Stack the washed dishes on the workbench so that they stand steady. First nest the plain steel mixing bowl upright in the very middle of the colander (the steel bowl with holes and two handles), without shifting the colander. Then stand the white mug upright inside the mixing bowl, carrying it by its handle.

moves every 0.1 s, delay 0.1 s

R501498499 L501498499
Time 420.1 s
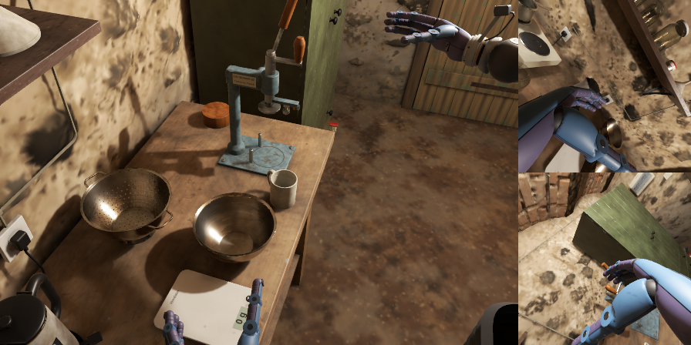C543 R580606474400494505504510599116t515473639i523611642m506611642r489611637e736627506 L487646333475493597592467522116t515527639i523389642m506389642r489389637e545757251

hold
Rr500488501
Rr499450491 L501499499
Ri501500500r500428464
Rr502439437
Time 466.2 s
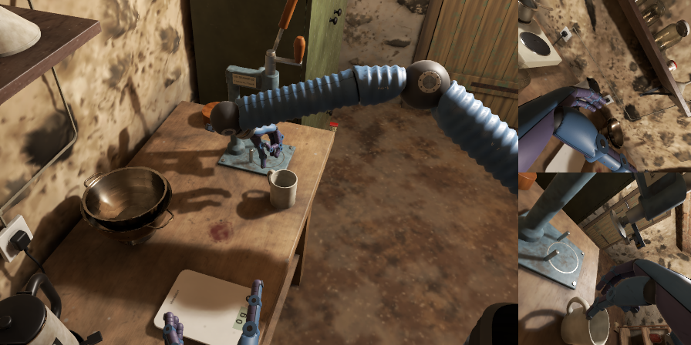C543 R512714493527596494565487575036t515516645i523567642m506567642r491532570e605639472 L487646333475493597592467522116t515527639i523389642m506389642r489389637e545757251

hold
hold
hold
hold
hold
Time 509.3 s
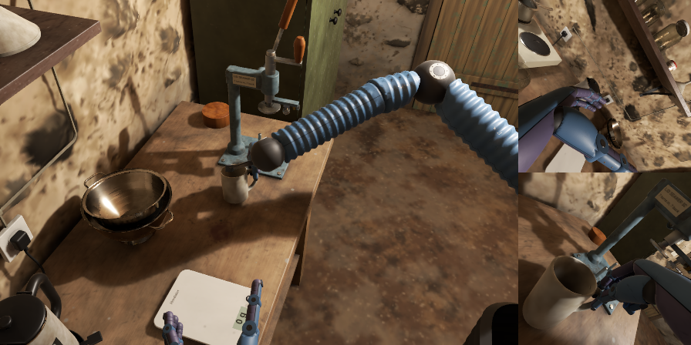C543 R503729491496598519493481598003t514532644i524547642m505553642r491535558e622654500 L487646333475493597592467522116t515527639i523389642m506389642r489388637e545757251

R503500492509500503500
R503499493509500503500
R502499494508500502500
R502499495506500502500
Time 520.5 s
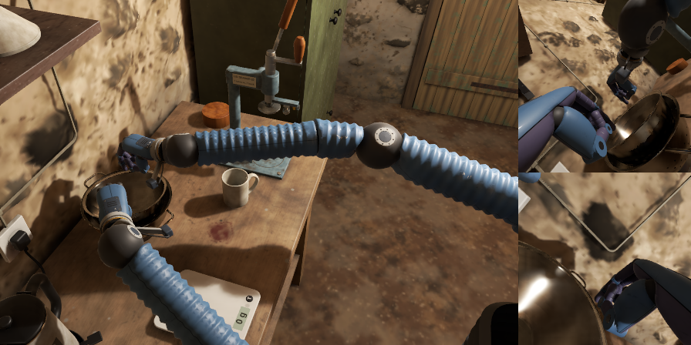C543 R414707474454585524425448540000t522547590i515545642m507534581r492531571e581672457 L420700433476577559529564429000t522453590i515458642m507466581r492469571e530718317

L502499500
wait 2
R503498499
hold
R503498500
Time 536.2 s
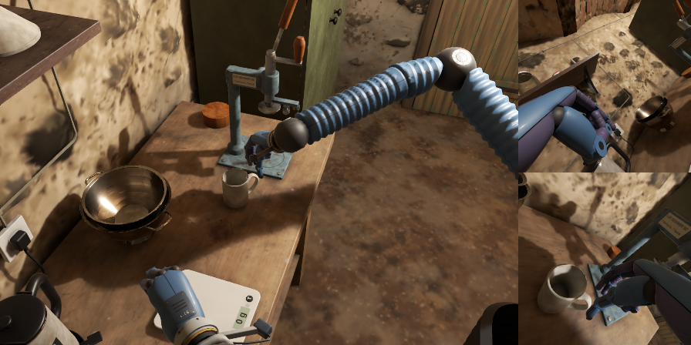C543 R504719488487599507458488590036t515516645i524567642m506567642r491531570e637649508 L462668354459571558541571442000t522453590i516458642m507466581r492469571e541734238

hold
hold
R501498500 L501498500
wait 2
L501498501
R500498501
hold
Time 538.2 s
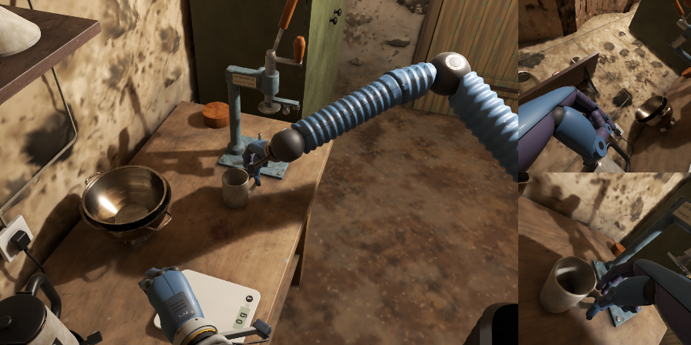C543 R502728489487599507458488590036t515516645i524567642m507567642r491531570e634652508 L462668354459571558541571442000t522453590i516458642m507466581r492469571e540734238

hold
hold
Rt500504500i500496500m500496500
Rt500505500i500495500m500495500
Ri500495500m500495500
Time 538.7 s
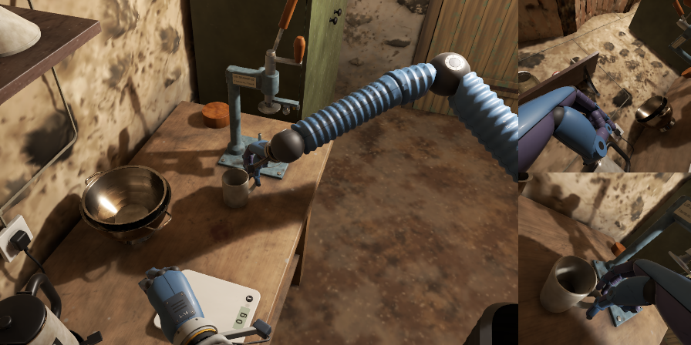C543 R502728489487599507458488590032t515518645i524565642m506565642r491531570e634653508 L462669354459571558541571442000t522453590i516458642m507466581r492469571e540734238

Rt500505500i500495500m500495500
Rt500505500i500495500m500495500
Ri500495500m500495500
Rt500499500i500495500m500495500
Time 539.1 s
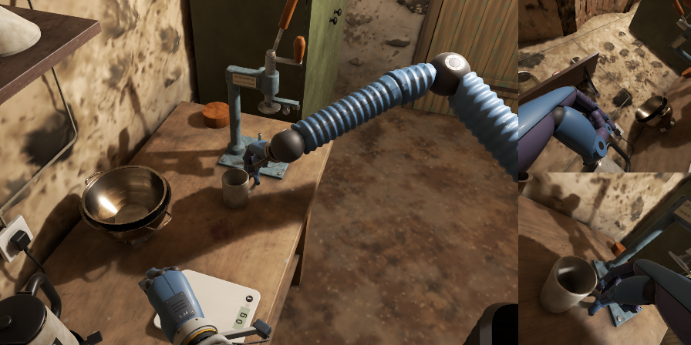C543 R502728489487599507458488590021t515523645i524559642m506559642r491531570e634653508 L462669354459571558541571442000t522453590i516458642m507466581r492469571e540734238

Ri500495500m500495500
Ri500495500m500500499
Ri500495500m500501500
Ri500495500m500502500
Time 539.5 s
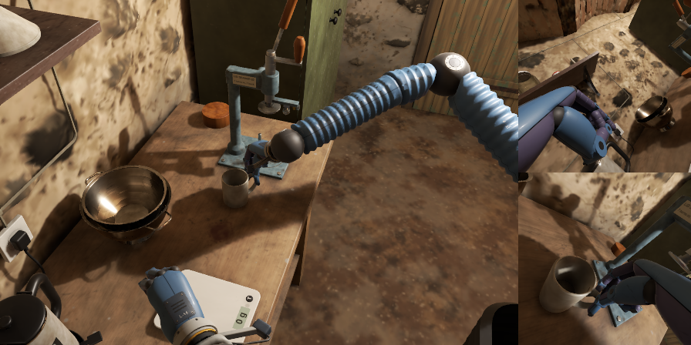C543 R502728489487599507458488590017t515522644i524552642m507555642r491531570e634653508 L462669354459571558541571442000t522453590i516458642m507466581r492469571e540734238

Ri499495500
Rt500502500i499499500m500499500
Rt501518500i498493496m499492496r500500498
Rt502534497i496487493m499485493r500500496
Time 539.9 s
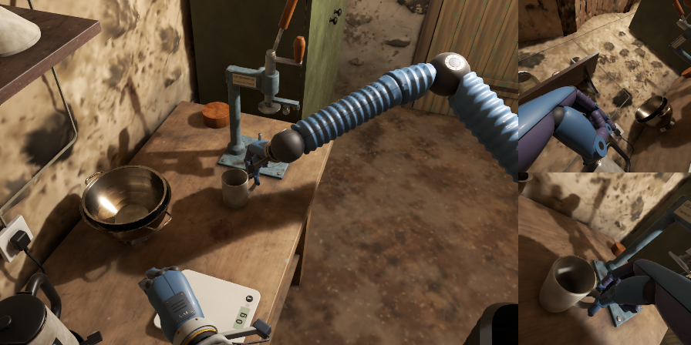C543 R502728489487599507458488590016t515522644i524549643m507556642r491531570e634653508 L462669354459571558541571442000t522453590i516458642m507466581r492469571e540734238

Rt503542494i495482491m499483491
Rt503534495i496484492m499485492r500500496
Rt503524497i498484493m499486494r500501496
Rm500485494
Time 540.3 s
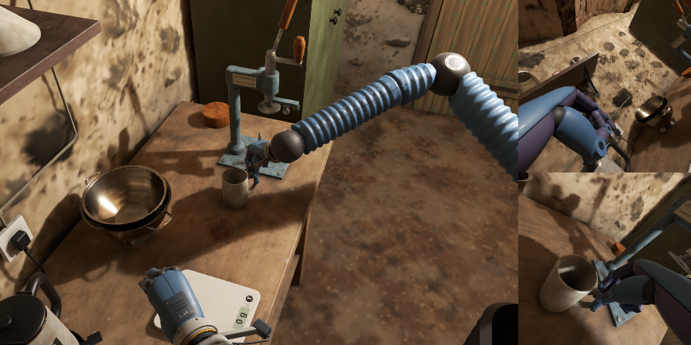C543 R502728489487599507458488590005t514531645i523549642m505554641r491532565e634653508 L462669354459571558541571442000t522453590i516458642m507466581r492469571e540734238

Rt502523497i496485493r500501497
Rm500486494r500501497
R501495500
R501490500r500501497
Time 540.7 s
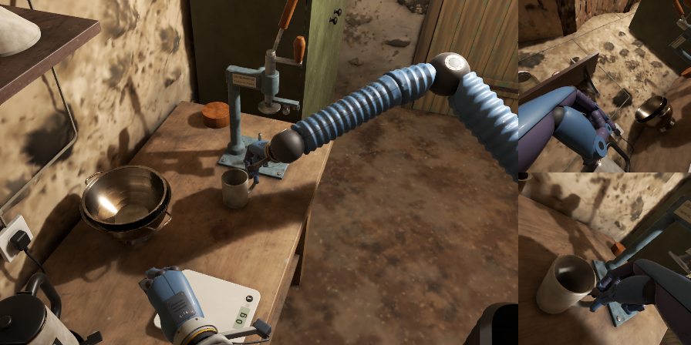C543 R502728489487599508458488590006t514530645i525548642m506553642r491533561e634653508 L462669354459571558541571442000t522453590i516458642m507466581r492469571e540734238

R501485500
R501484500t502526496i495484492m500486493r500502498
R501485500t503531495i495483491m500485492
R501486500t504535494i494482490m499483491
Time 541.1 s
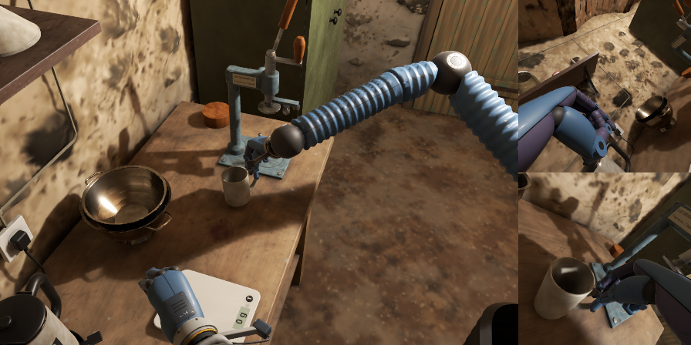C543 R502724489487599508458488590005t514530645i524548642m506553641r491535558e634651508 L462668354459571558541571442000t522453590i516458642m507466581r492469571e540734238

R501489500t504537493i493481489
R502493500m499482490
R502496500i496479488
Ri490483490
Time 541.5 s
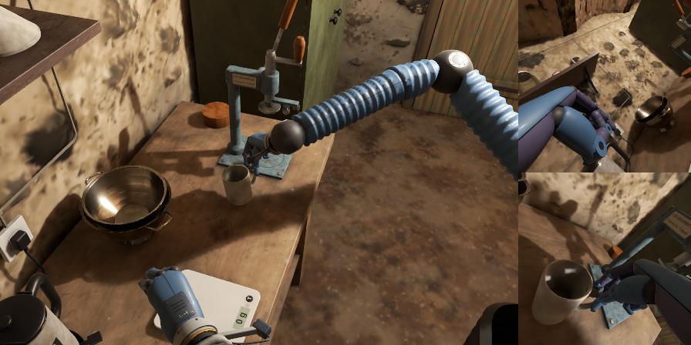C543 R502721489487599508458488590003t512532644i528545641m508555642r491535558e635650508 L462669354459571558541571442000t522453590i516458642m507466581r492469571e540734238

Rt510533494m496477487
Rt515533495i497482490
Rt516535495i500480490m496479489
Rt513538494i498479489m494480490
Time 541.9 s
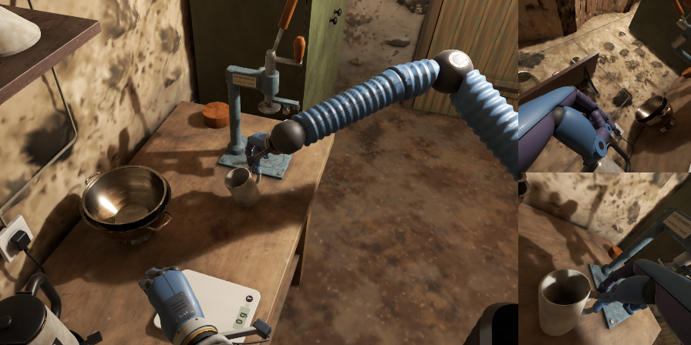C543 R502721489487599508458488590006t512531645i523549643m511555642r491535558e635650508 L462669354459571558541571442000t522453590i516458642m507466581r492469571e540734238

R501497500
Rt505538492i495476487m499482490
Rt502539491
hold
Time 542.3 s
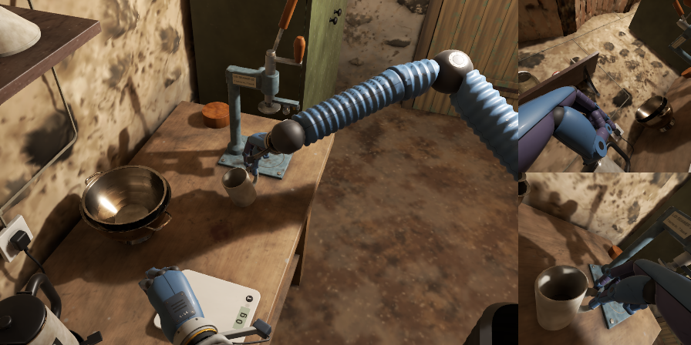C543 R502721489487599507458488590004t517532646i528549643m506554642r491535558e635650508 L462669354459571558541571442000t522453590i516458642m507466581r492469571e540734238

hold
R501495500t503536492i491477486
R501494500
R501491500e496496496
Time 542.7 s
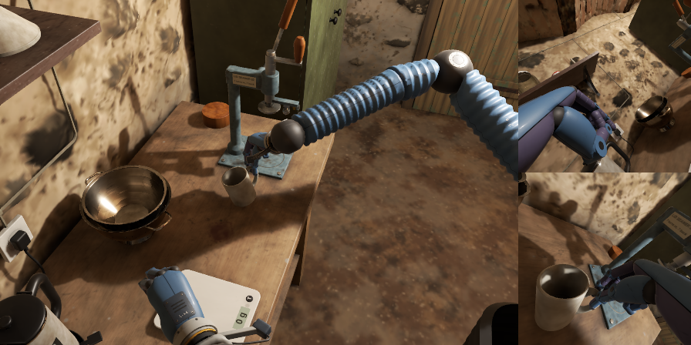C543 R502720489487599508458488590004t517532645i526549643m507554642r491535558e635650508 L462669354459571558541571442000t522453590i516458642m507466581r492469571e540734238

R501489500e496496496
R500487499
R500488499i492475486m499482490
R500488500
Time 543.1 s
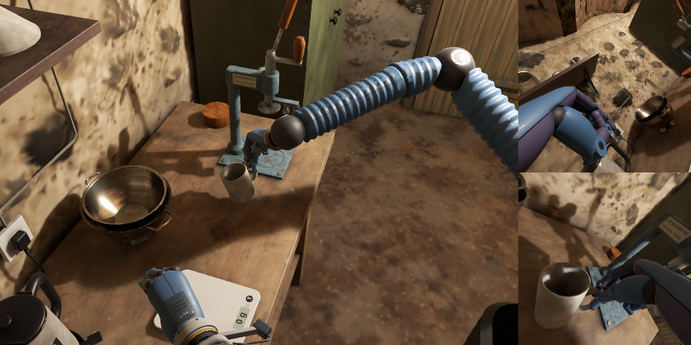C543 R502717489487599508458488590005t516532645i525550643m507554642r491535558e635648507 L462669354459571558541571442000t522453590i516458642m507466581r492469571e541734238

R500488500
R501491500
R501493499
Rt505537492i492474485m498483491
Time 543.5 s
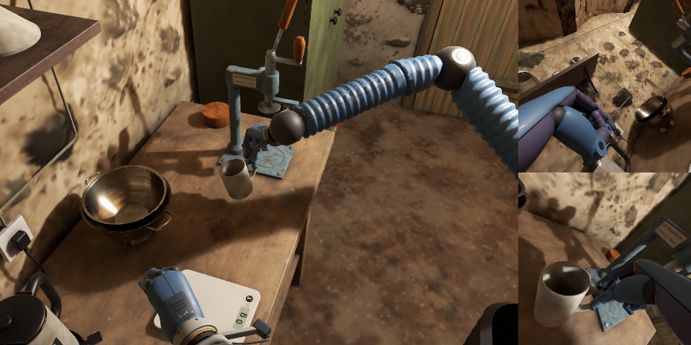C543 R502713489487599508458488590005t516532645i525550643m507554642r491535558e635647507 L462669354459571558541571442000t522453590i516458642m507466581r492469571e541734238

hold
hold
R498492499499500501500
R494486498499500502500
